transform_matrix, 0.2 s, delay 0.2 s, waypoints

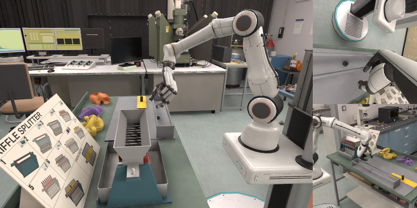R 520 -269 135, 69 6 -72, -57 66 -49, 21, tips 21 37 177, 21 97 178, 9 61 105, -14 57 93, -31 55 84. Base. Camera 562 785 509, -4 -94 -35, -100 4 1
matrix: -0.450 -0.570 0.688 0.520 -0.746 0.663 0.061 -0.269 -0.491 -0.486 -0.723 0.135; gripper: 0.021; thumb: 0.021 0.037 0.177; index: 0.021 0.097 0.178; middle: 0.009 0.061 0.105; ring: -0.014 0.057 0.093; little: -0.031 0.055 0.084
base: 0.000 0.000 0.000

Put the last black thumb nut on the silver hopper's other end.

matrix: -0.729 -0.320 0.605 0.492 -0.409 0.912 -0.011 -0.290 -0.549 -0.255 -0.796 0.134; thumb: 0.021 0.036 0.177; index: 0.022 0.097 0.178; middle: 0.009 0.062 0.104; ring: -0.014 0.057 0.094; little: -0.030 0.055 0.084
